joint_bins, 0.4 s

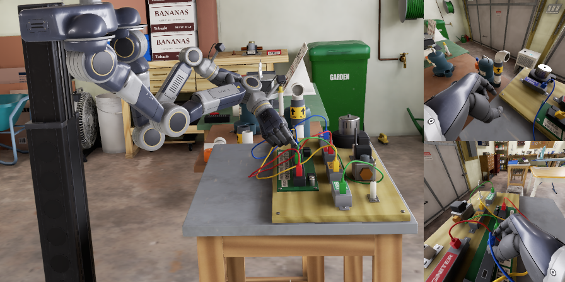R joints -46 54 6 40 -57 -96 142, 600 39 83, 62 -3 -78, -3 -100 2, 7, tips 15 31 125, 15 61 126, 6 45 63, -10 43 56, -22 42 51. L joints -3 12 32 131 2 -90 42, 442 335 174, 52 -30 -80, -50 -86 -1, 18, tips 15 -24 124, 15 -70 126, 6 -44 74, -10 -40 66, -22 -39 59. Torso joints 604. Base. Camera 549 -1758 556, -11 96 -24, 99 10 -5

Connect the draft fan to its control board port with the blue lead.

128 124 126 133 128 131 120 0 128 128 128 128 128 128 128 128 128 128 128 128 128 128 128 128 128 128 128 128 128 128 46 128 128 128 128 128 128 128 128 128 128 128 128 128 128 128 128 128 128 128
